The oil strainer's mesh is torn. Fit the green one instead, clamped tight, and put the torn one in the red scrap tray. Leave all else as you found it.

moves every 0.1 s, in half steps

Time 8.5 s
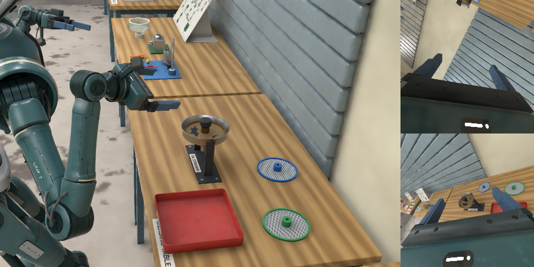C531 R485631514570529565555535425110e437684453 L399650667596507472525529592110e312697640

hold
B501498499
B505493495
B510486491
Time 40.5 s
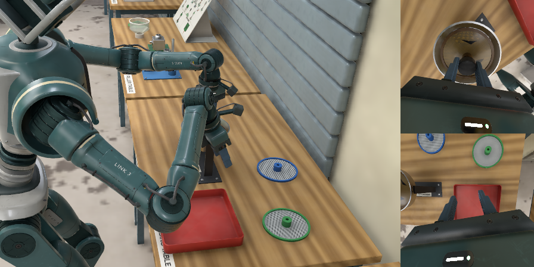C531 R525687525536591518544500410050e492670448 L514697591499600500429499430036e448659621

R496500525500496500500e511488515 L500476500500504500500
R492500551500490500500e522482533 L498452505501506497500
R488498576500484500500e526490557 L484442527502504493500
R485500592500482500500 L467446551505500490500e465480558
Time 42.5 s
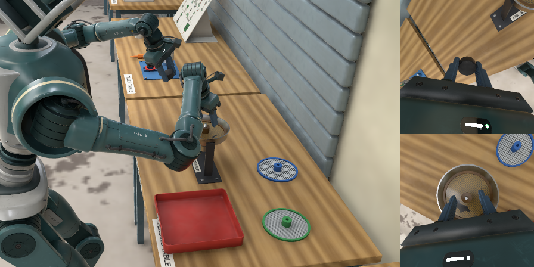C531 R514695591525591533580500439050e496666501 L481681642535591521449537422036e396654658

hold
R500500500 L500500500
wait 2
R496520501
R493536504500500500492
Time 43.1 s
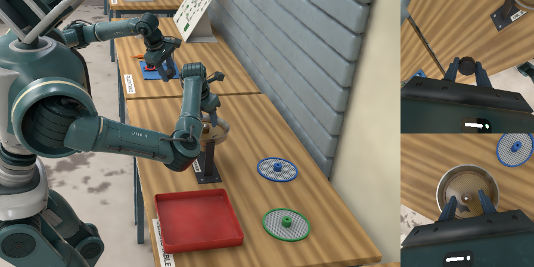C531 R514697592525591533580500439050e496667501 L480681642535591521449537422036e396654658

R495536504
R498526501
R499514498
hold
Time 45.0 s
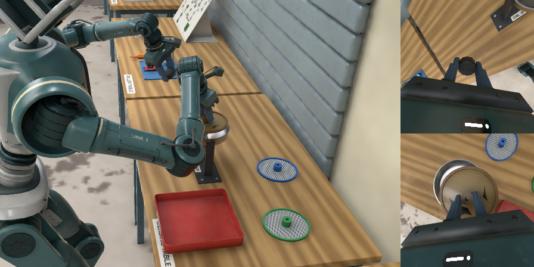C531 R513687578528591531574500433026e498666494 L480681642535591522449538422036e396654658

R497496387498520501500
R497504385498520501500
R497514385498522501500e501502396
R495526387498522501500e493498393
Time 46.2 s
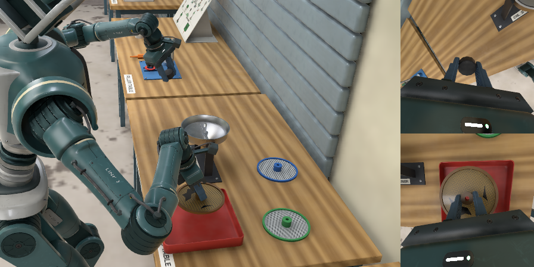C531 R511715517538591518543500410026e482671433 L480681642535591522449538422036e395654658

R499548477
R499530492
R499518498
R500510500
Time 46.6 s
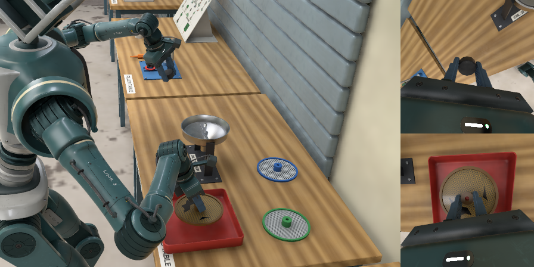C531 R511722515538591517542500409026e479672431 L480681642535591522449538422036e395654658

hold
R500502500
hold
hold
hold
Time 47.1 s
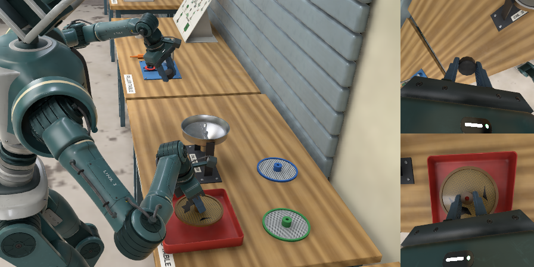C531 R511722515538591517542500409026e479672431 L480681642535591522449538422036e395654658

R500516500
R500534500
R500540500
R500536500
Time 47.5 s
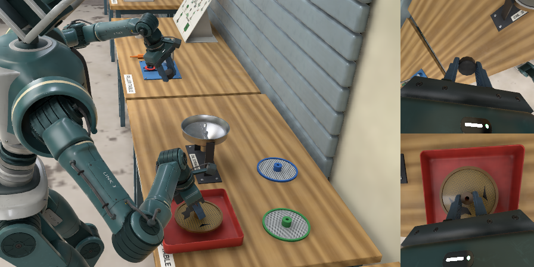C531 R511729515538591517542500409026e478674431 L480681642535591522449538422036e395654658

R498528501
R500518500
R500510500
R500506500500502500524
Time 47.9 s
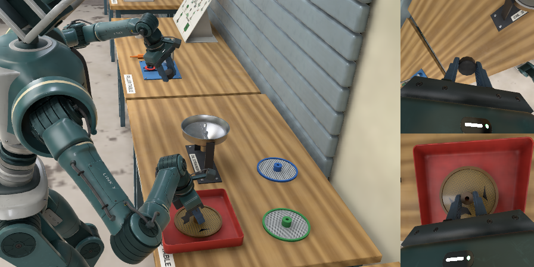C531 R511733516538591517542500409026e477676432 L480681642535591522449538422036e395654658

hold
R500500500500500500500
hold
hold
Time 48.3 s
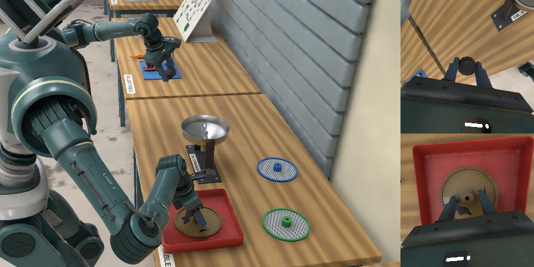C531 R511733516538591517542500409050e477676432 L480681642535591522449538422036e395654658

hold
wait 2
R500476500
R504450501
R523432500500502500500
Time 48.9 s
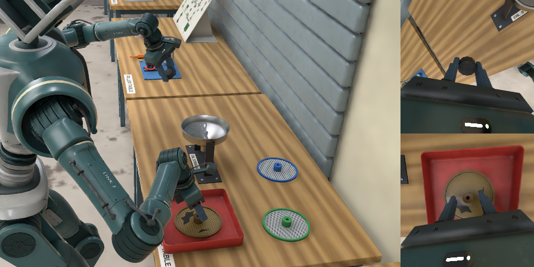C531 R512726515538591517541500409050e478674431 L480681642535591522449538422036e395654658

R547426503e528470507
R572438505501504497500
R590458505501506497500
R601472506501508497500
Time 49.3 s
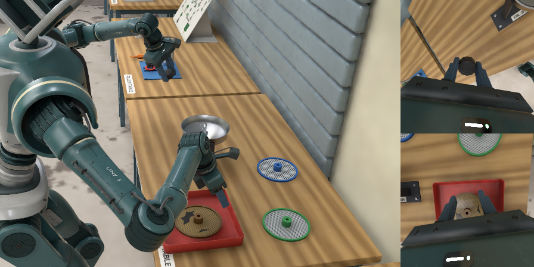C531 R529714516540590516538500407050e484670434 L480681642535591522449538422036e395654658

R606480506501508497500
R606488506501508497500
R606494506501508496500
R604500507501506496500
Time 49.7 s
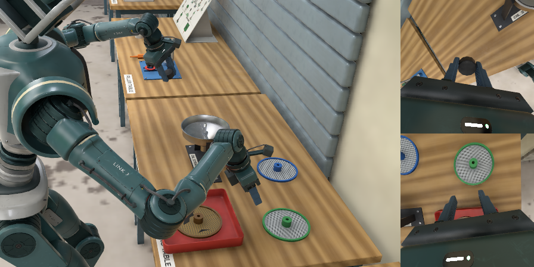C531 R552712518542590514532500405050e490669443 L480681642535591522449538422036e395654658

R605508504501506496500
R601522506501508496500
R589536506501506497500
R560548503501504497500
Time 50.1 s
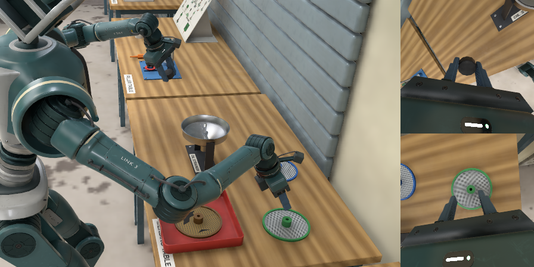C531 R572717519543589513528500404050e495670456 L480681642535591522449538422036e395654658

R534550499
R513542500
R504530501
R500518500
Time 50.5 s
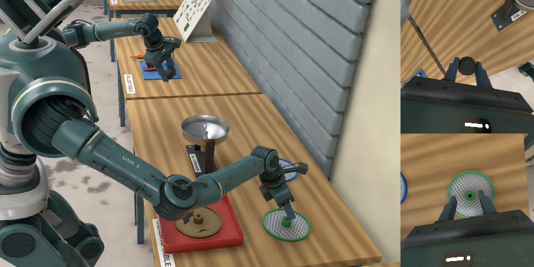C531 R575725519544589513528500404050e495672461 L480681642535591522449538422036e395654658

R499510498
hold
R500502500
hold
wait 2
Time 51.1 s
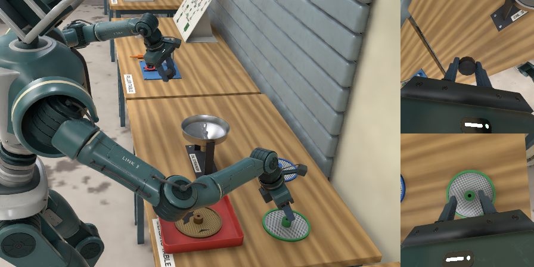C531 R575726519544589513528500404050e495672461 L480681642535591522449538422036e395654658

R505520496
R511538494500502500492
R508542497
R502528499
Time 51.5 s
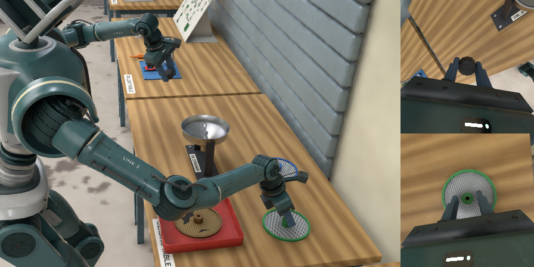C531 R576732518544589512527500404042e494674463 L480681642535591522449538422036e395654658

R499514498
R500504500
hold
R501500502500500500460
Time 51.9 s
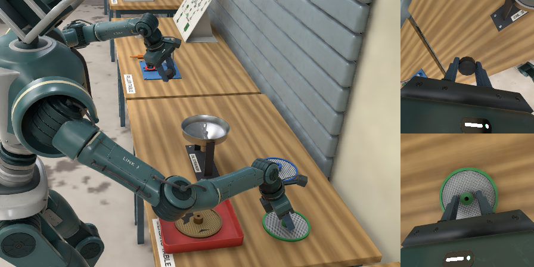C531 R576734518544589512527500404042e494675463 L480681642535591522449538422036e395654658

R500498500500500500460
R500498500500500500460
R500500500500500500466
hold
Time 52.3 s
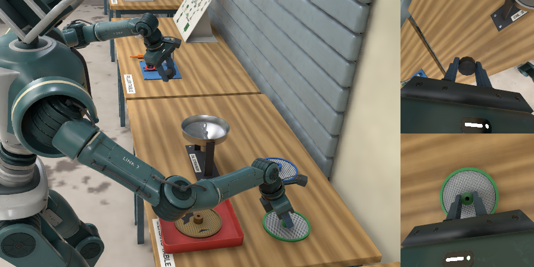C531 R576734518544589512527500404026e494675463 L480681642535591522449538422036e395654658

hold
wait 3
R500476500
R497448503500498500500
R487426517500494500500
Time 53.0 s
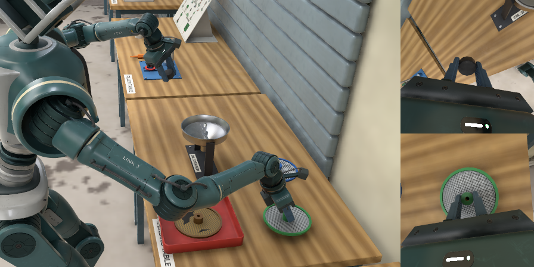C531 R575727519544589513528500404026e495673462 L480681642535591522449538422036e395654658

R472420535500492500500
R458420550500488500500
R450432559500484500500
R447436567500482500500
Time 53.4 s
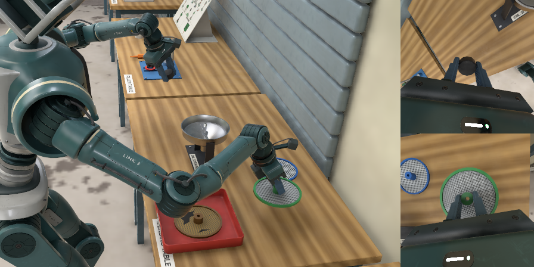C531 R566710530543588517538500407026e496669460 L480681642535591522449538422036e395654658

R445438567501484502500
R443438568501484502500
R444440566500482500500
R444442570500482500500
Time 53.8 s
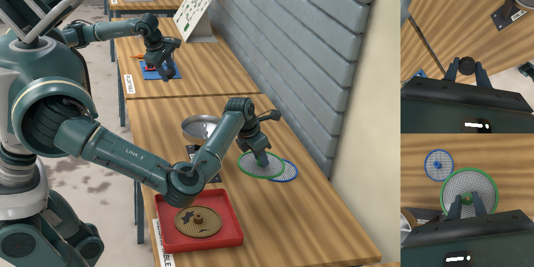C531 R555699543541589522548500412026e499666465 L480681642535591522449538422036e395654658

R440446573500482500500
R437456574500480500500
R435464577501480502500
R434474580501480502500
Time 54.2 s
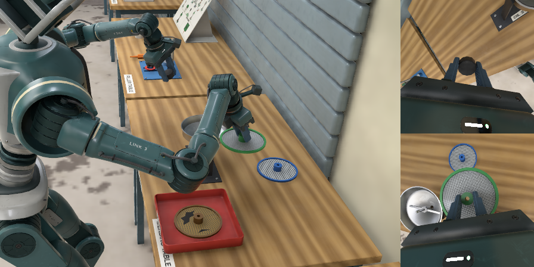C531 R540688561536589528561500421026e501663475 L480681642535591522449538422036e395654658

R433480582500480500500
R431490583500478500500
R430496581500478500500
R430500581502480499500
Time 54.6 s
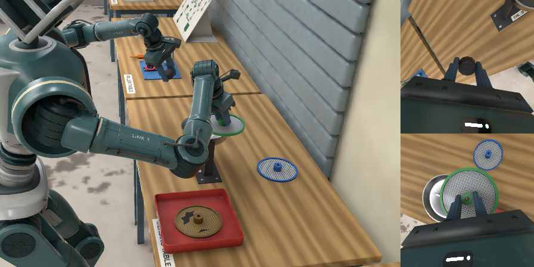C531 R525686579532589534573500432026e501662488 L480681642535591522449538422036e395654658

R435502577502480499500
R446510565501484502500
R460520545501488502500
R479524524
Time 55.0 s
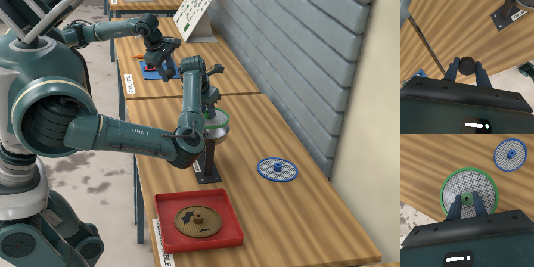C531 R514689592528589537580500440026e498662498 L480681642535591522449538422036e395654658

R492522509
R497516503
R500510500
hold
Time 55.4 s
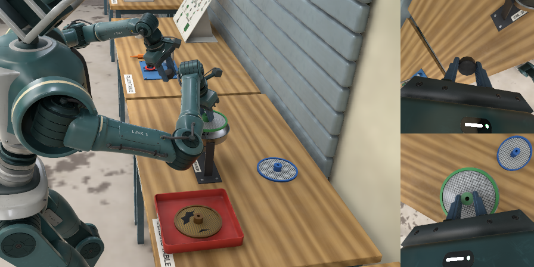C531 R514692592527589537580501440026e497664499 L480681642535591522449538422036e395654658

hold
R500500500
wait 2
R500502500
R497504499
R497506499
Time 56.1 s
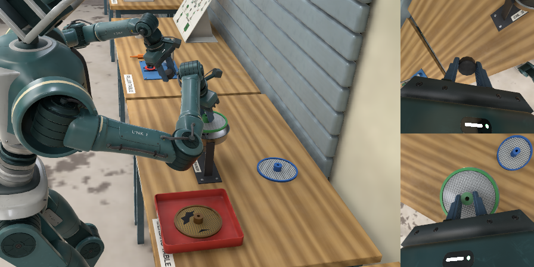C531 R514693592527589537580501440026e497665499 L480681642535591522449538422036e395654658

R499510498
R500512500
R500512500500498500500
R500510500
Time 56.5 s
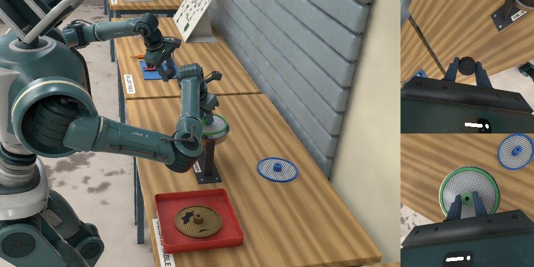C531 R514695592527589538580500440026e497666498 L480681642535591522449538422036e395654658

R500512500
R500512500
R500510500
R500510500
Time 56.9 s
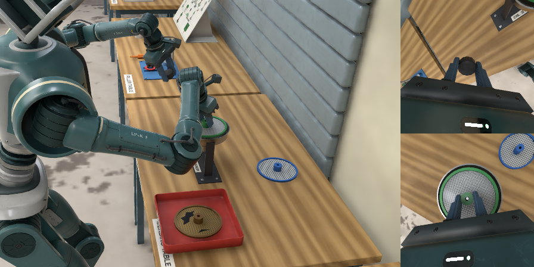C531 R514697592527589538581501441026e496667498 L480681642535591522449538422036e395654658

R500512500
R500512500
R500512500
R499510498
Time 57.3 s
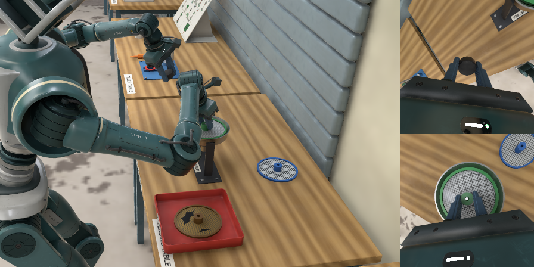C531 R514700592527589538581500441026e496668498 L480681642535591522449538422036e395654658

R499510498
R500510500
R500512500
R500512500
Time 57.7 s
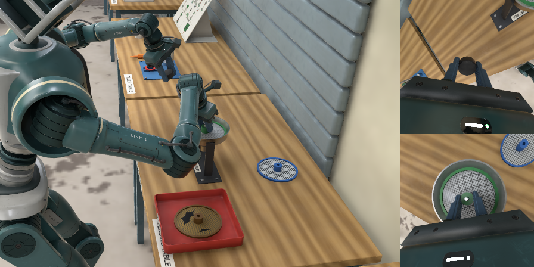C531 R513702592527589538581501441026e496669497 L480681642535591522449538422036e395654658

R500510500
R500512500
R500500500500500500500
hold
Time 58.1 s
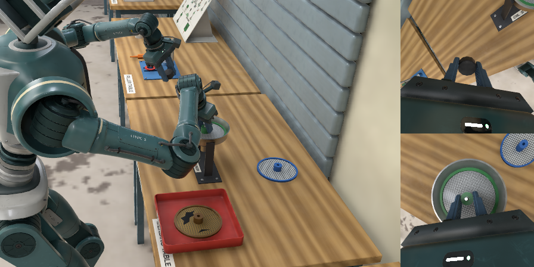C531 R513703592528588538580500441026e496669497 L480681642535591522449538422036e395654658

hold
hold
hold
hold
R500500500501500502524 L511500483499502503500
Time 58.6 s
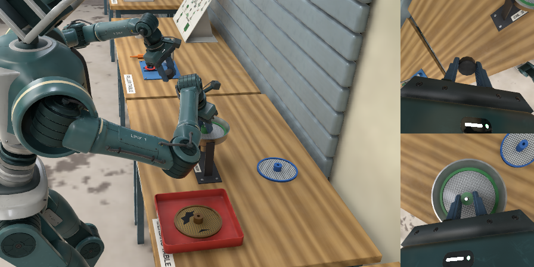C531 R513703592528588538580500441026e496669497 L480681642535591522449538422036e395654658

R500496500 L522502465496504508500
R500476500 L533504449493506511500
R501450496500502500500 L542506437492510513500
R504434473498506501500 L546506431492510513500
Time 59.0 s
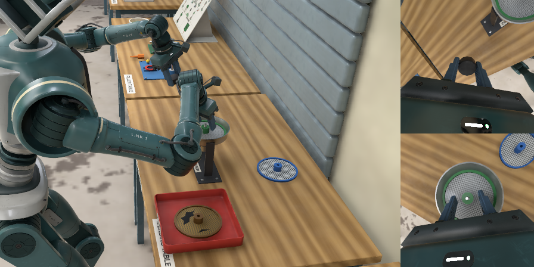C531 R513697592527588538580501440050e497667497 L487681631529594516443530424036e408656654

R510434444498512501540 L549506426493510515500
R516456416498516501500 L548506424493510515500
R518480399497520503500 L548504424493510515500
R518494390497522503500 L549506426493510515500
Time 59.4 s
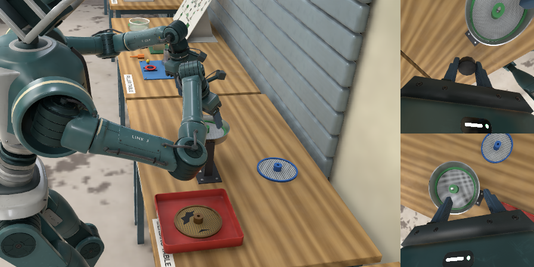C531 R516687575531589533573501431077e500664486 L498683615518598509435519427036e426656645

R517500389497522503500 L549504426493510515500
R518502386497524503500 L549506426493508515500
R518500386497524503500 L548508429494508515500
R519500388495522504500 L541518435496508512500
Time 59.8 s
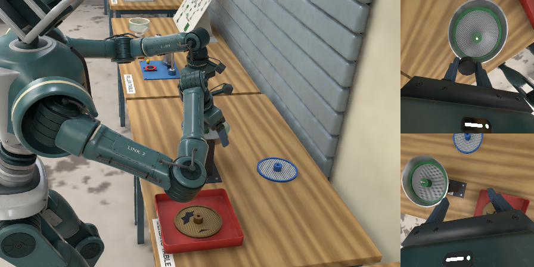C531 R520687551534590526560501420090e499665466 L508684599506600503428506431036e442654631

R518500392497522503500 L534526446495508510500
R513502409497520503500 L524530464496504508500
R511500427497514503500 L514528480499502503500
R508500449499510503500 L506524494500502500500
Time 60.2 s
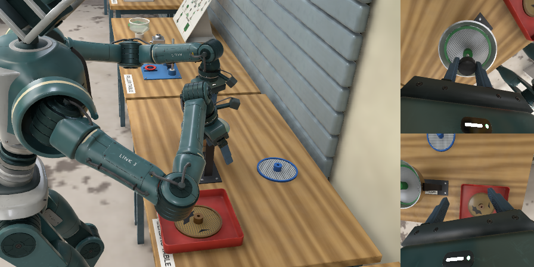C531 R524687531535591520548501412090e495663450 L514690591500600500425500433036e448655623

R504500469498506501500 L502516499
R502500482498504501500 L500510500
R503500490 L500506500
R501500496500502500500 L500504500
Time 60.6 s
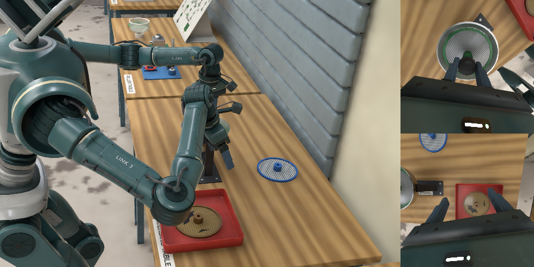C531 R524687526535592518545500411090e494662446 L514693591500600500425501434036e448656622

R501500497
hold
hold
hold
L498508501498494501500
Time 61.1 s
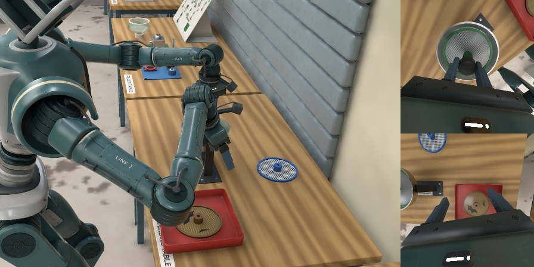C531 R525687526536592518544500410090e494662446 L514693591500600500425501434036e448656622

L498518501498490501500
L498520501500490500500
L500518500501490502500
L500514500501488502500
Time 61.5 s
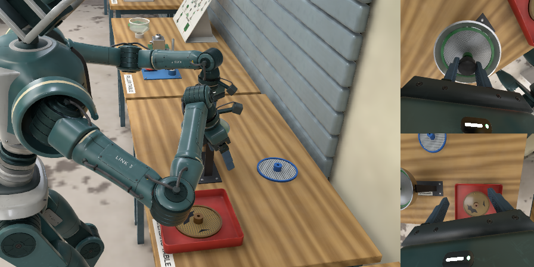C531 R525687526536592518544500410090e494662446 L514697591500600500430500428036e447658622

L500510500500496500500
L500504500500540500500
L501504502500586500500
L501504502500608500500
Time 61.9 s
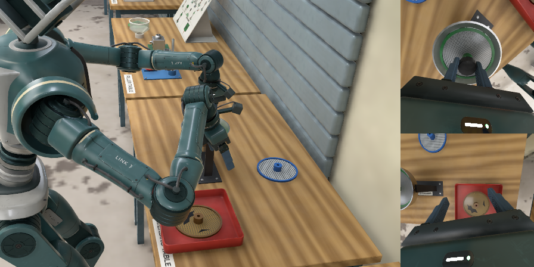C531 R524687526536592518545500410090e494662446 L514698590500600500413500451036e447657623

L501504502500610500500
L501504502500612500500
L501504502500612500500
L501504502500612500500
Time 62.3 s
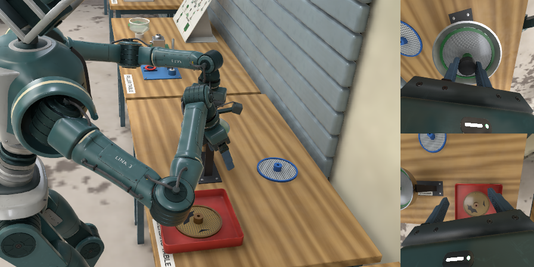C531 R524687526536592518545500410090e494662446 L513698590500600500405500531036e447654624

L501504502500612500500
L501504502500612500500
L503504501500614500500
L503504501500610500500
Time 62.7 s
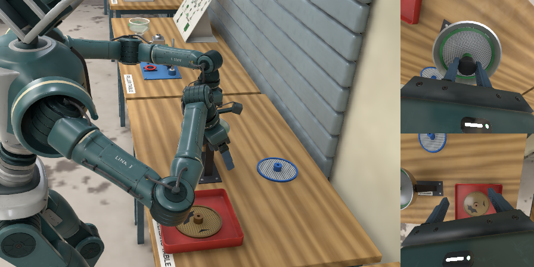C531 R524687526536592518545500410090e494662446 L513698591500600501460499591036e447652625

L503504501500610500500
L503504501500612500500
L503504501500614500500
L503504501500612500500
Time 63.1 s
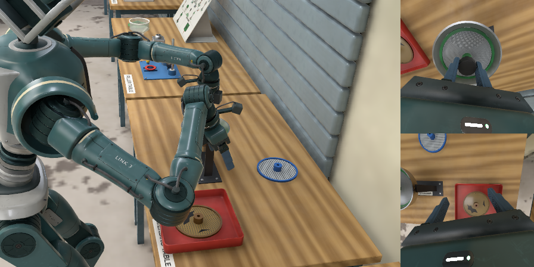C531 R524687526536592518545500410090e494662446 L513698591501600501541499591036e447649626

L502504499500610500500
L502504499500612500500
L502504499498612501500
L502504499498612501500
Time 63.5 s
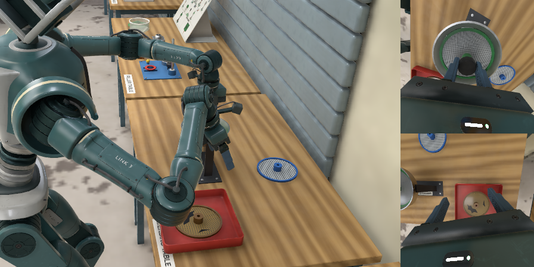C531 R524687526536592518545500410090e494662446 L514698591501600500591499541036e447647627

L502504499500612500500
L501504497500614500500
L501504497498612501500
L499504498498610501500
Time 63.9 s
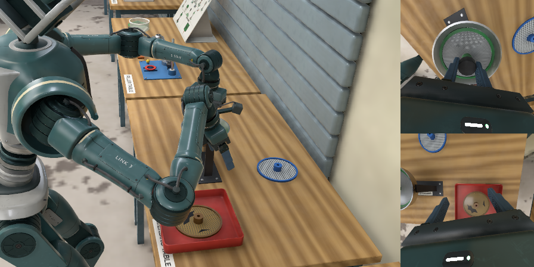C531 R524687526536592518545500410090e494662446 L514698591501600500587499451036e447646627

L499504498500610500500
L499504498500612500500
L499504498500614500500
L499504498500612500500
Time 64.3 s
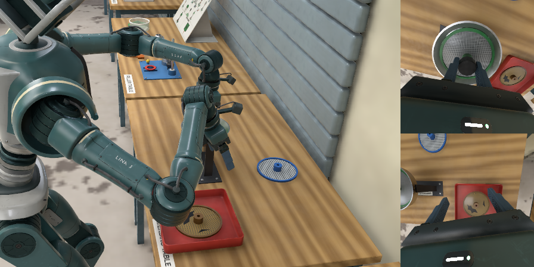C531 R525687526536592518544500410090e494662446 L514698591500600499522499402036e447645627

L500504500500604500500
L498504501500566500500
hold
L498504501500504500500
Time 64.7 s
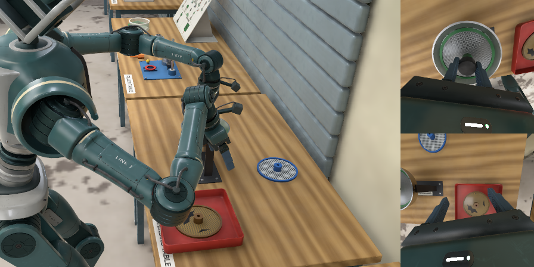C531 R525687526536592518544500410090e494662446 L514698591500600500473500404036e448644627

hold
L500500500
hold
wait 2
L498502501500450500514
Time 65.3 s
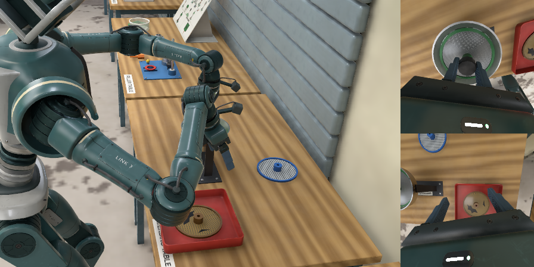C531 R525687526536592518545500410090e494662446 L514698591500600500473500404036e448644627

L498504501500400500509
L498504501501382502500
L500500500500380500500
L502500499500380500500
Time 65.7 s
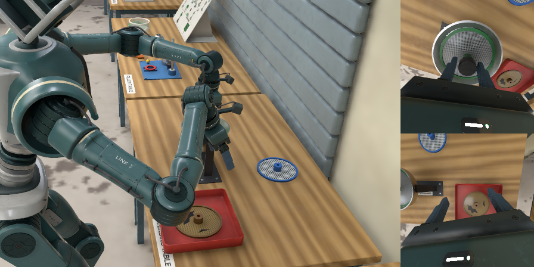C531 R525687526536592518545500410090e494662446 L514699591500600500551500414045e447645627

L500500500500380500500
L500500500500380500500
L500500500500380500500
L500500500500380500500
